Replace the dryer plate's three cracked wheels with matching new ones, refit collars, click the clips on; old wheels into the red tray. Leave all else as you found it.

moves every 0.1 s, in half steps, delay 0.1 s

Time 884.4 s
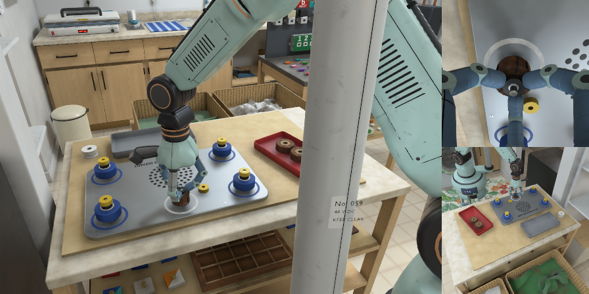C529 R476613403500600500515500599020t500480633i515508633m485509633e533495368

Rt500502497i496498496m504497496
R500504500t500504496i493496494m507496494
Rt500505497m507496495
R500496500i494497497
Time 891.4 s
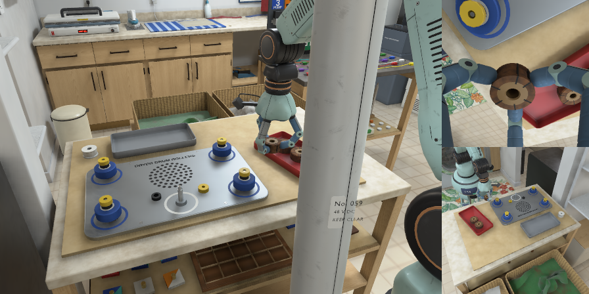C529 R535598429499600499561501579038t500470633i522513632m478512632e564483366

R595522543501522498500
R591524541501522498500
R591532541501522498500
R586540539501524498500
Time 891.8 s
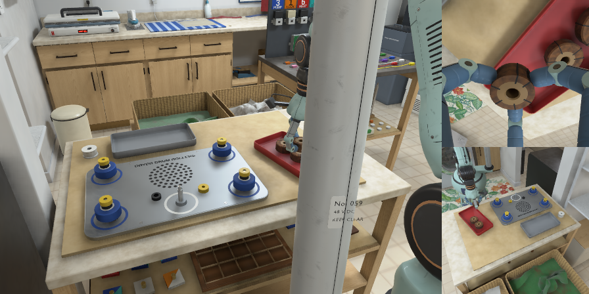C529 R556603438500600499574501568038t500470633i522512632m478512632e569485371

R566546528501522498500
R544546519503518499500
R522532509503510499500
R506516502
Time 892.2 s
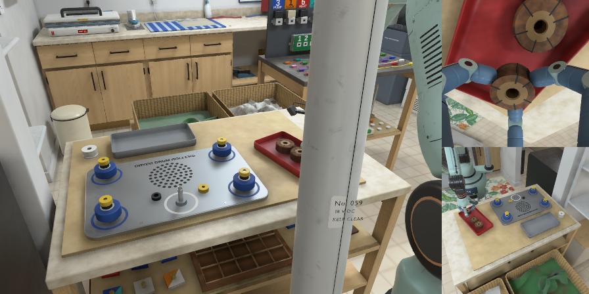C529 R569613444500600500583500556038t500470633i522512632m478512632e573490380

R500506500
R498502499500500500500i488495493m511496494
hold
hold
R500508496
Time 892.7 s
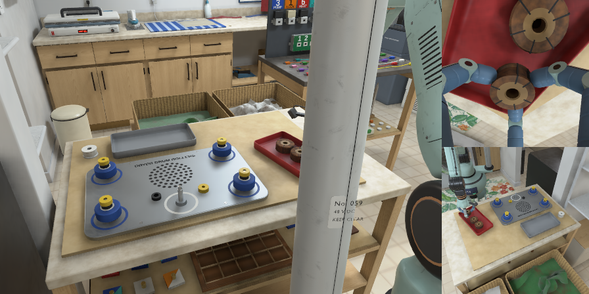C529 R569614444500600500583500555038t500470633i522513632m478513632e573491381

R502516490
R501524492
R499528497
R500522500
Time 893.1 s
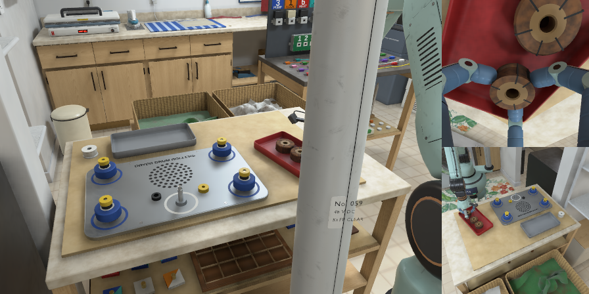C529 R569618442500600500583500556038t500470633i522513632m478513632e573492382

R500516500
R500508500
hold
hold
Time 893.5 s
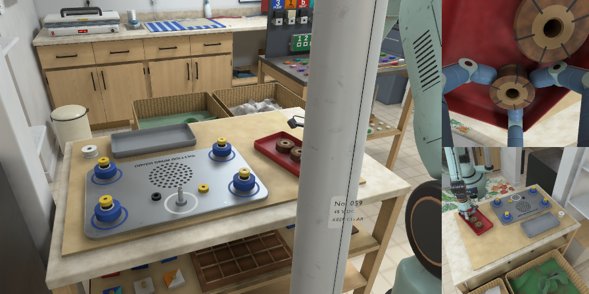C529 R569621442500600500583500556038t500470633i522513632m478513632e573494384

R500502500t500505498i491496495m508497496
Rt500502500i497498499m503499499
R500502500t500499501i501500500m499500500
Rt500497504i503501500m498501500
Rt500495507i504503500m496502500
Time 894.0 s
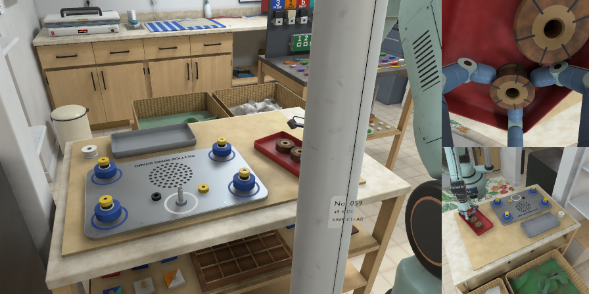C529 R569622442500600500583500556041t500469634i523513633m477513632e573494385

R500496500t500490511i513508511m487508511
R500472500t500493507i511506511m489507511
R496450500t500493504i507504507m493504507
R476434511t500499498
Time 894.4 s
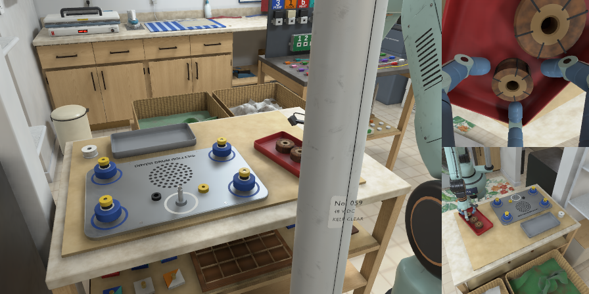C529 R569617442500600500583500556065t500460645i535520642m465520642e573493383

R454428522t500497499
R440428529t500500498
R435432531
R443450526
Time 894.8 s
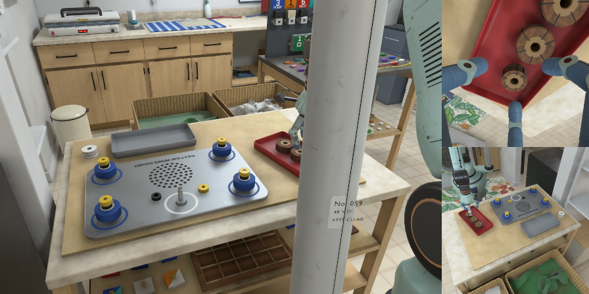C529 R559602447500600500583500556066t500459643i535521643m465520643e571489378

R457472519
R476488510
hold
hold
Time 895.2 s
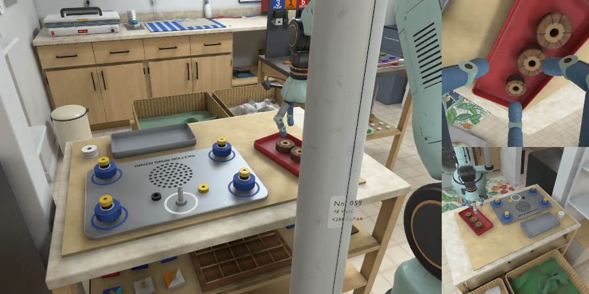C529 R551596450500600500583500555065t500460643i535521643m465520643e568489378

hold
B500501500
B499504500
B498508500
B496513500
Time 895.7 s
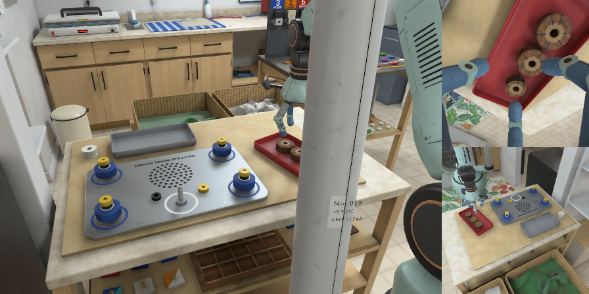C529 R551596450500600500583500555065t500460643i535521643m465520643e567489377

B495517500
B494521500
B493524500
B492527500
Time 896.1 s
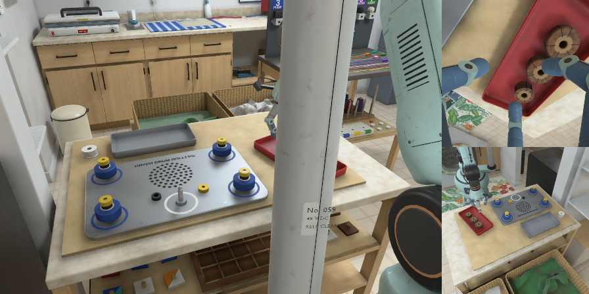C529 R544596448500600500583500555065t500460643i535521643m465520643e560489375

B492530500
B491533500
R497500501 B491534500
B490536500
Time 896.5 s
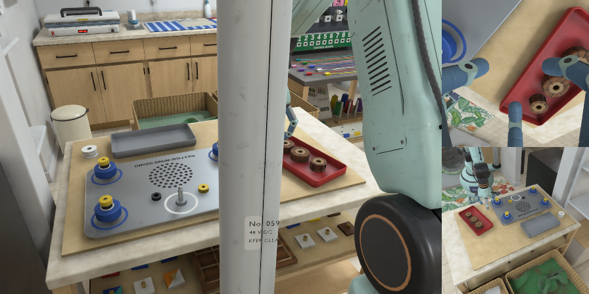C529 R530596444500600500583500555065t500460643i535521643m465520643e547489371

B490537499
B489538499
B489537500
B490536500
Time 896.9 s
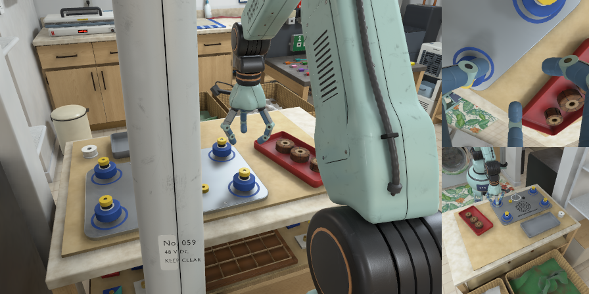C529 R514596439500600500583500555065t500460643i535521643m465520643e531489366

B491535500
B491533500
B491531500
B491529500
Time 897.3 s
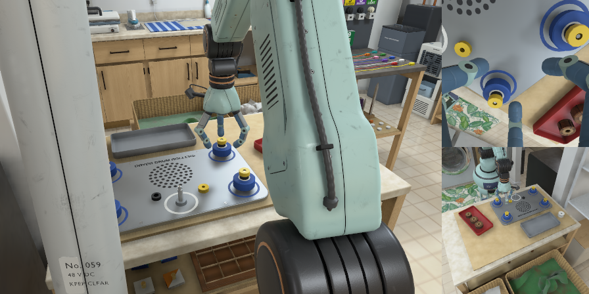C529 R499596434500600500583500555065t500460643i535521643m465520643e515489361

B492526500
B494523500
B495520500
B496515500
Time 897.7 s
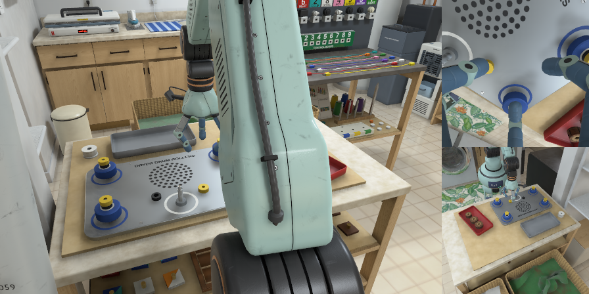C529 R487596430500600500583500555065t500460643i535521643m465520643e504489357

B497511500
B498507500
hold
hold
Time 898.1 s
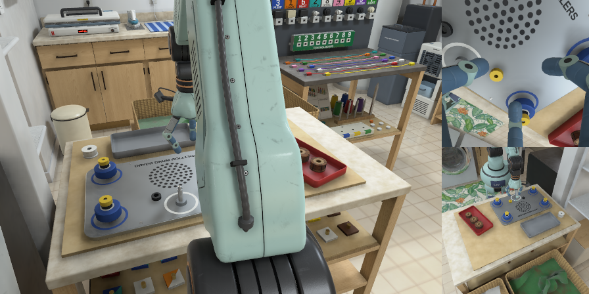C529 R482596429500600500583500555065t500460643i535521643m465520643e498489356

hold
R487488505504500500500
R469478513506500501500
R442478525508500501500
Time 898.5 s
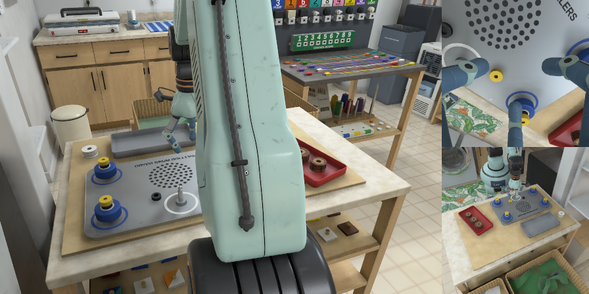C529 R481595429500600501583499555065t500460643i535521643m465520643e498489355

R420488535511500500500
R409498542513500501500
R406502543513500501500
R404506542513500501500
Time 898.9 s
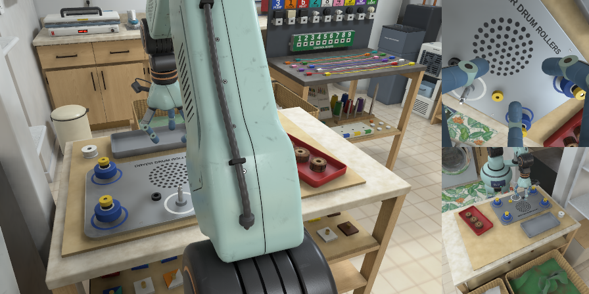C529 R465592436500600509583496555065t500460643i535521643m465520643e492492358

R404510542511500500500
R406514543510500502500
R405516544512500503500
R406518543513498501500
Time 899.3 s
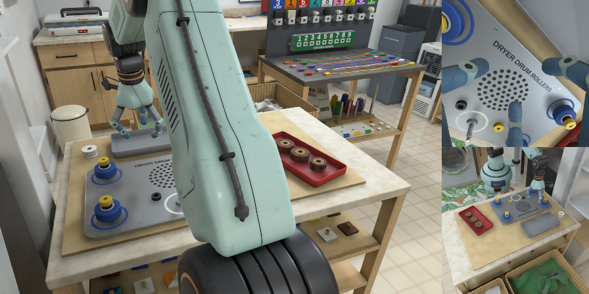C529 R444594446499599516584491554065t500460643i535521643m465520643e482500364

R404520542513498501500
R409522542512500503500
R409526542512500503500
R409532542513500501500
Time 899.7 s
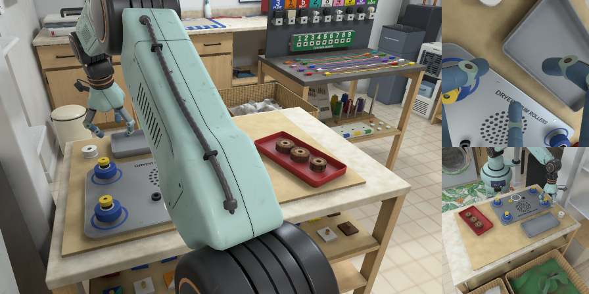C529 R423598455499597524583488554065t500460643i535521643m465520643e470514370

R411536541513500501500
R424544535513500501500
R443548526513500501500
R470536515
